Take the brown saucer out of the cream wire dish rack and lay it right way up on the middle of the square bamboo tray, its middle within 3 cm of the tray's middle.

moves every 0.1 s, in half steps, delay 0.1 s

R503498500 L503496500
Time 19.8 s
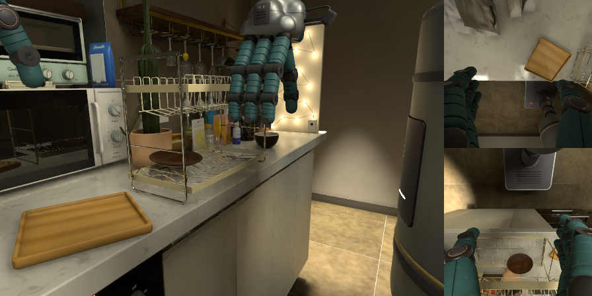C512 R529516412499600500445500417202t500381732i537616735m500616735r463616735e591337427 L408497338500600500554500584202t500620732i537383734m500383734r463383734e490349292

R504502502498502501500
R507510502495506504500
R509524505489514509500
R515540508485520513500
R519550510480526517500
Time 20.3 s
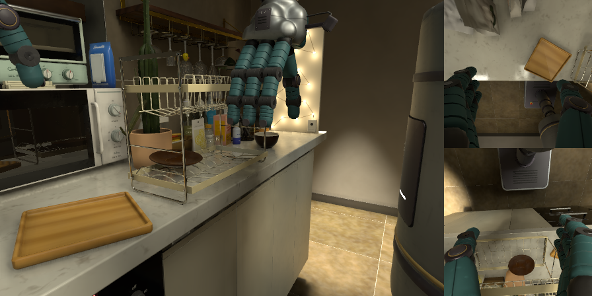C512 R530521413495600495438493422202t500381732i537616735m500616735r463616735e591339430 L408497338500600500554500584202t500620732i537383734m500383734r463383734e490349292

R520556512478528518500
R520556512478528518500
R517554512480528519500
R515552511480528519500
R515550511480530519500
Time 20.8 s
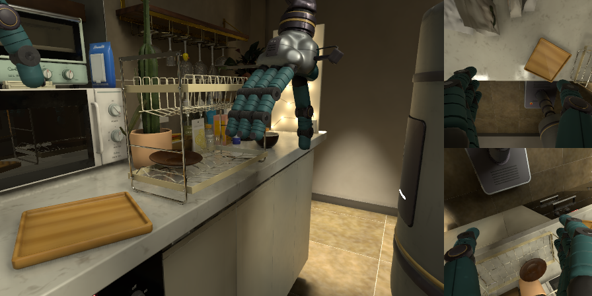C512 R533535415477595481425470442202t500381732i537616735m500616735r463616735e592349445 L408497338500600500554500584202t500620732i537383734m500383734r463383734e490349292

R511548514480530519500
R509546514480530519500
R505542512481530521500
R502538512483530520500
R500534510483530520500
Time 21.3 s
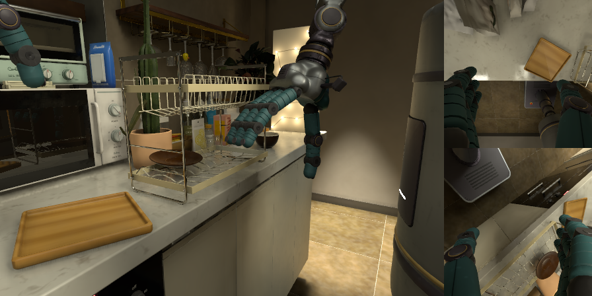C512 R534547418457587474419450469202t500381732i537616735m500616735r463616735e600367466 L408497339500600500554500584202t500620732i537383734m500383734r463383734e490349292

R498530510483530520500
R496526508484532521500
R495522509485532520500
R494520508485532520500
R492518506487532521500
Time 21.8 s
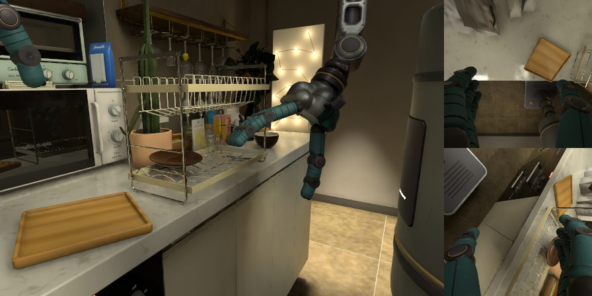C512 R532553421438575477423436498202t500381732i537616735m500616735r463616735e611388480 L408497339500600500554500584202t500620732i537383734m500383734r463383734e490349292

R493516504487532521500
R493514504487532519500
R494510502490526516500
R496508501492518512500
R497504500496510508500
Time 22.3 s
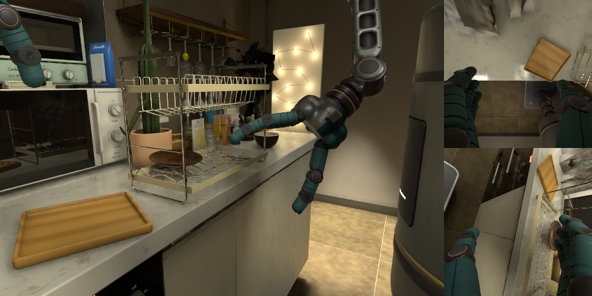C512 R529557422424563486435427521202t500381732i537616735m500616735r463616735e620408488 L408497339500600500554500584202t500620732i537383734m500383734r463383734e490349292

hold
R500496497501502502500
R502496499
hold
hold
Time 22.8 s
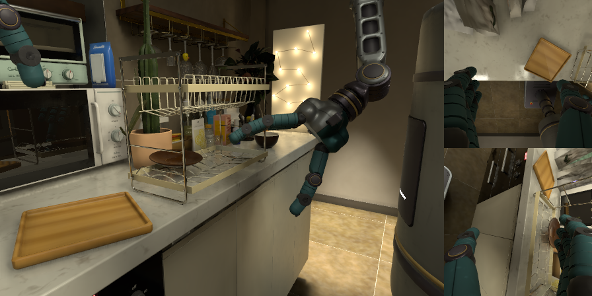C512 R529557422422562488437426523202t500381732i537616735m500616735r463617735e621411489 L408497339500600500554500584202t500620732i537383734m500383734r463383734e490349292

hold
R502496496
R502494496
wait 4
Rt500494497i500506497m500506497r500506497
Rt500482489i500517491m500517491r500517491
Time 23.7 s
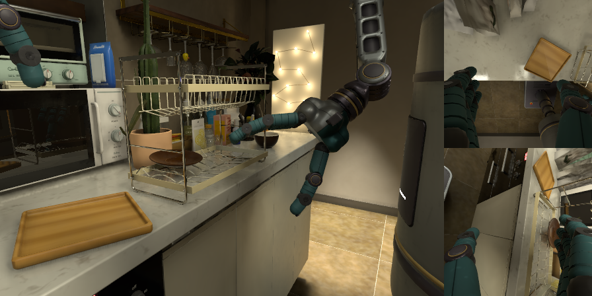C512 R529557422422562488437426523202t500380732i537618734m500618734r463618734e621411489 L408497339500600500554500584202t500620732i537383734m500383734r463383734e490349292

Rt500475482i500519489m500519489r500519489
Rt500474480i500518488m500518488r500518488
Rt500482485i500517488m500517488r500517488
Rt500490492i500513491m500513491r500513491
Rt500497497
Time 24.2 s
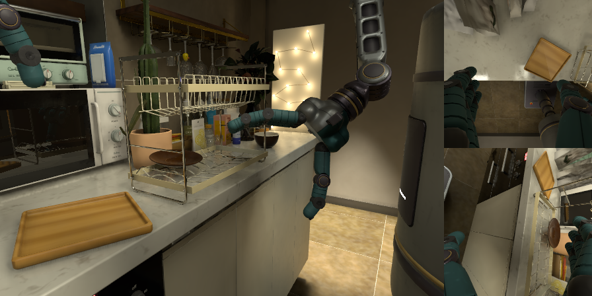C512 R529557422422562488437426523202t500351710i537645717m500645717r463645717e621410489 L408497339500600500554500584202t500620732i537383734m500383734r463383734e490349292

Rt500500499
R499498498
R486502499497502497500
R469506497495504494500
R442514496492508491500
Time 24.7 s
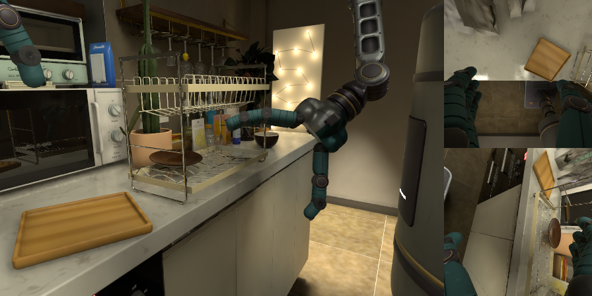C512 R526558422423563488436427525202t500351709i537648715m500648715r463648715e618411489 L408497339500600500554500584202t500620732i537383734m500383734r463383734e490349292

R421518495490510488500
R406522493490512485500
R402522495490514485500
R404522494490512485500
R412524497491510486500
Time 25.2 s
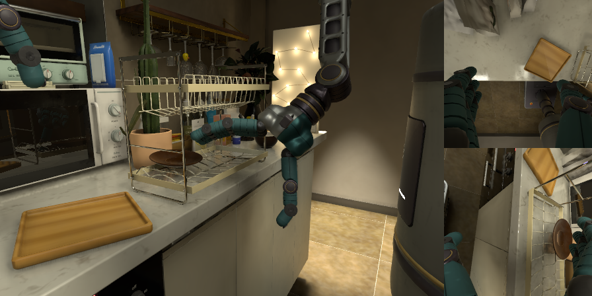C512 R504564421430570489432438540202t500351709i537648715m500648715r463648715e594411485 L408497339500600500554500584202t500620732i537383734m500383734r463383734e490349292

R427522506495508491500
R448524512498506494500
R466522515500502497500
R476518515
R489510509
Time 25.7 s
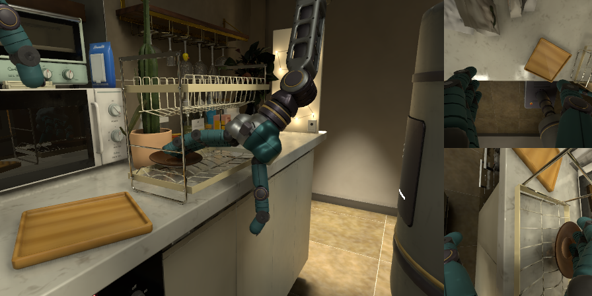C512 R490571424433574489430444544202t500351709i537648715m500648715r463648715e583413481 L408497338500600500554500584202t500620732i537383734m500383734r463383734e490349292

R498502504
hold
hold
hold
hold
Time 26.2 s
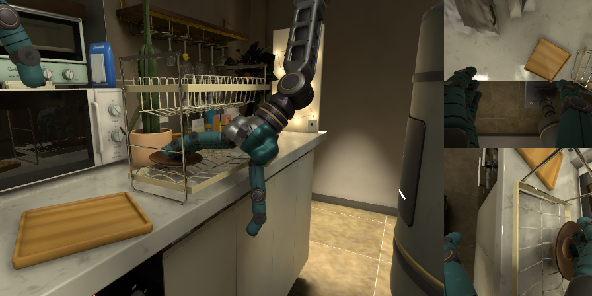C512 R490572425433573489431443544202t500351709i537648715m500648715r463648715e582414481 L408497338500600500554500584202t500620732i537383734m500383734r463383734e490349292

hold
R503496500
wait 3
R503498500
R503502500
R503506500
R502510499
R502510499
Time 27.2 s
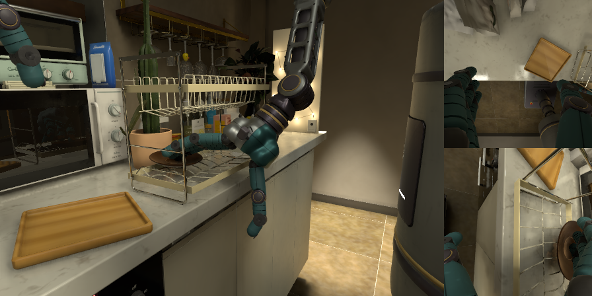C512 R490573425433573489431443544202t500351709i537648715m500648715r463648715e583415482 L408497338500600500554500584202t500620732i537383734m500383734r463383734e490349292

R502510499
R503508500
R503510500
R502496499500500500500r500498501
hold
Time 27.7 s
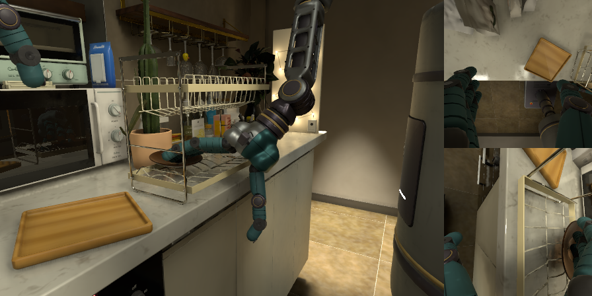C512 R490575424432573490431442543202t500351709i537648715m500648715r463651714e582418482 L408497338500600500554500584202t500620732i537383734m500383734r463383734e490349292

R500494500r500496502
Rr500499501
hold
R503498500r500499501
Rr500498501
R506500498499500498500
R511502494
R515502490r500498501
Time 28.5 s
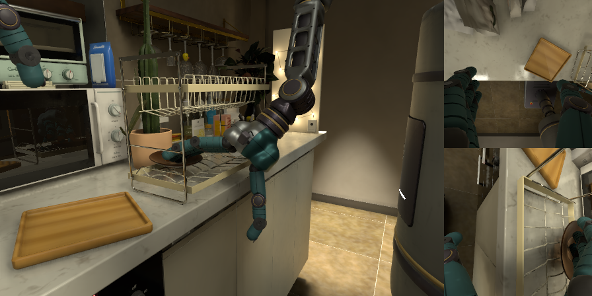C512 R490575424432573490431442543202t500350709i537648715m500648715r463649714e582417482 L408497338500600500554500584202t500620732i537383734m500383734r463383734e490349292

R518500488r500497501
R520500486
R518500488r500497501
R518500488
R518502488
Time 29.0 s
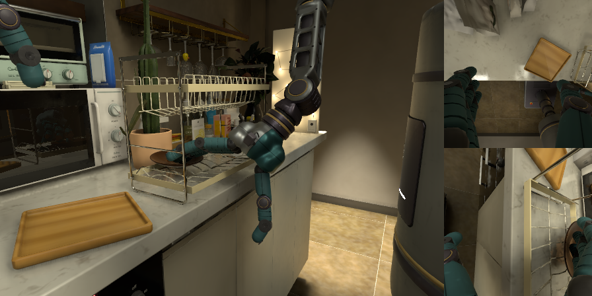C512 R494575422432573490431442543202t500350709i537648715m500648715r463648715e583418482 L408497338500600500554500584202t500620732i537383734m500383734r463383734e490349292

R520502486
R523502484
R527502483
R530504480
R532504479r500499500
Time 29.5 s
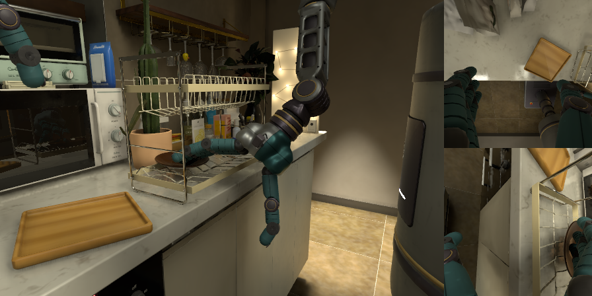C512 R499575419432573490431442543202t500350709i537648715m500648715r463647715e584420483 L408497338500600500554500584202t500620732i537383734m500383734r463383734e490349292

R532504479
R529502481
R524502482r500501500
R518500488
Rr500501500
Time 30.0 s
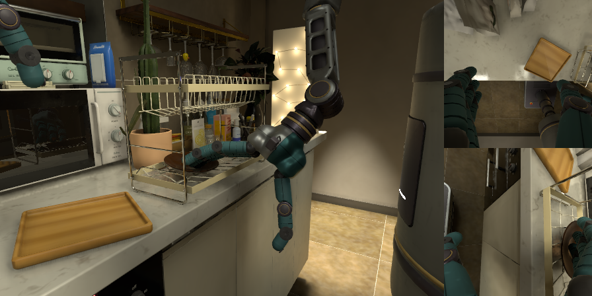C512 R505576415432573490431442543202t500350709i537648715m500648715r463649715e585423484 L408497338500600500554500584202t500620732i537383734m500383734r463383734e490349292

hold
Rr500498501
hold
R500492500r500497501
R497480503r500497501
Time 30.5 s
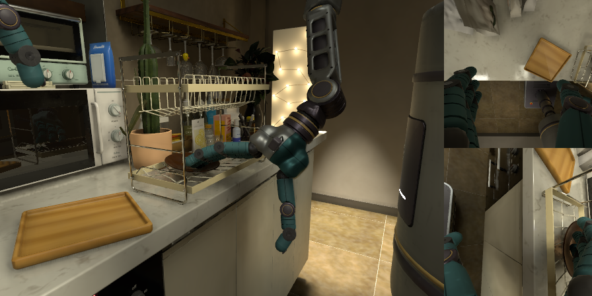C512 R505576415433573490431442544202t500350709i537648715m500648715r463649714e585422484 L408497338500600500554500584202t500620732i537383734m500383734r463383734e490349292

R488468507
R470460517
R451462528r500502499
R429472543
R416482552500500503500
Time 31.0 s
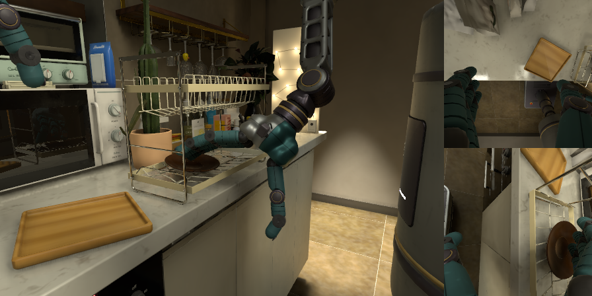C512 R496569420433573489431443544202t500350709i537648715m500648715r463647715e583411481 L408497338500600500554500584202t500620732i537383734m500383734r463383734e490349292

R414488556
R427494547
R454508533500500500500
R486524514500500497500
R514530499
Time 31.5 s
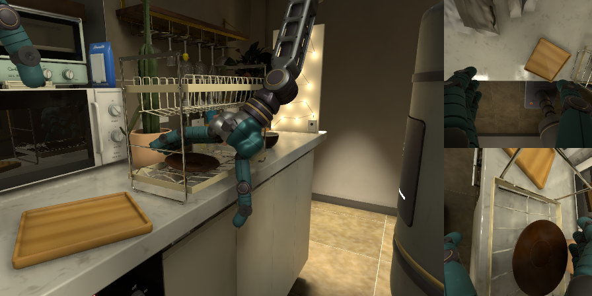C512 R481570430434574488430444544202t500350709i537648715m500648715r463647715e580411480 L408497338500600500554500584202t500620732i537383734m500383734r463383734e490349292

R530524486
R541522477r500501500
R541518474
R538514474
R536510475
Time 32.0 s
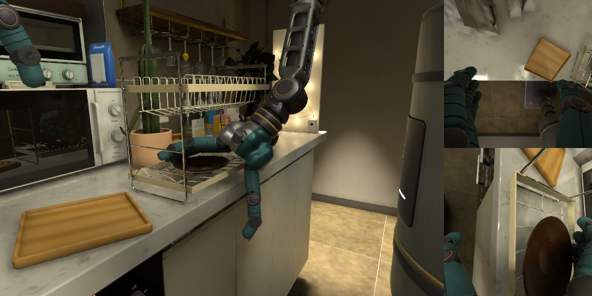C512 R489576425433574489430443544202t500350709i537648715m500648715r463650714e581417481 L408497338500600500554500584202t500620732i537383734m500383734r463383734e490349292

R533506478500500500500r500498501
R533502480
R532498482
R532498482
R527500483
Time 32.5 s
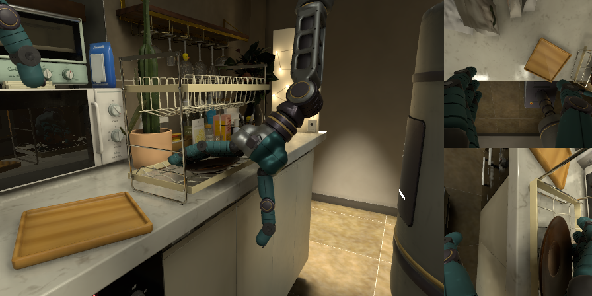C512 R496577421433573489430443544202t500350709i537648715m500648715r463650714e582419482 L408497338500600500554500584202t500620732i537383734m500383734r463383734e490349292

R526500484r500497501
hold
hold
Rr500498501
hold
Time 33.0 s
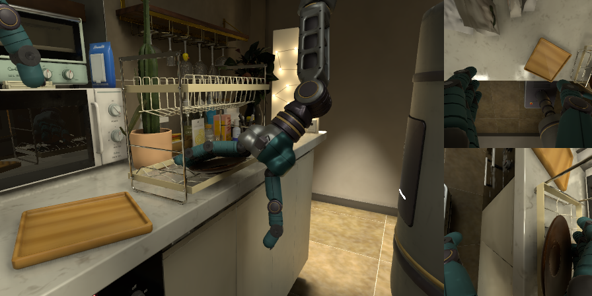C512 R499577419433573490430443543202t500350709i537648715m500648715r463648715e582420483 L408497338500600500554500584202t500620732i537383734m500383734r463383734e490349292

hold
R503488497
R503468497e514476501
R504456499e517466499
R507456502r500501500e516464497
R508472501501500504500e511484501
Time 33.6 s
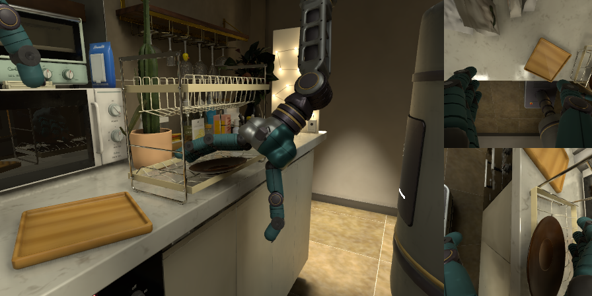C512 R500570419433574489430443544202t500350709i537648715m500648715r463647715e585413482 L408497338500600500554500584202t500620732i537383734m500383734r463383734e490349292

R510488500502500506500t500501501i500499500m500499500r500499500e509506505
R511496501505500506500t500505505i500494502m500494502r500494502e509516508
R511494504505500506500t500506506i500493503m500493503r500493503e511516507
R511490507506500508500t500511510i500489507m500489507r500490507
R512490508506500508500t500513511i500488509m500488509r500488509
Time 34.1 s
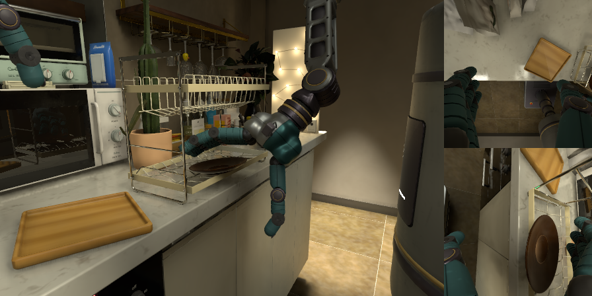C512 R502568420430571492433439541202t500356715i537641719m500641719r463640719e587414483 L408497339500600500554500584202t500620732i537383734m500383734r463383734e490349292

R512488508508500509500t500513510i500489508m500489508r500489508
R512488508509500511500t500513509i500488508m500488508r500487508
R515488508509500511500t500512508i500487508m500487508r500487508
R516488507509500511500t500511507i500488507m500488507r500489507
R516486507510500512500t500511505i500489505m500489505r500490505
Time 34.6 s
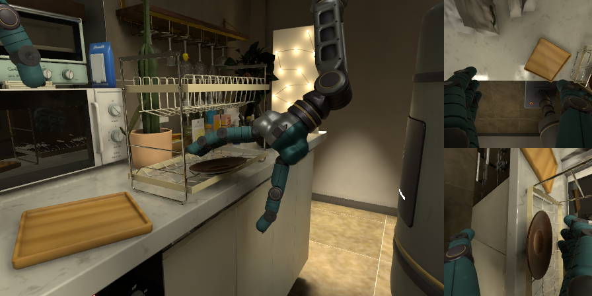C512 R505565422425566497438430536202t500374728i537621732m500621732r463621732e592418485 L408497338500600500554500584202t500620732i537383734m500383734r463383734e490349292

R516488507510500512500t500510504i500490503m500490503r500489503
R515490508511500514500t500507502i500491501m500491501r500490501
R512492505511500514500t500504500i500488500m500488500r500488500
R511492504511500514500t500505500i500488500m500488500r500489500
R512492505513502513500t500506500i500488500m500488500r500488500
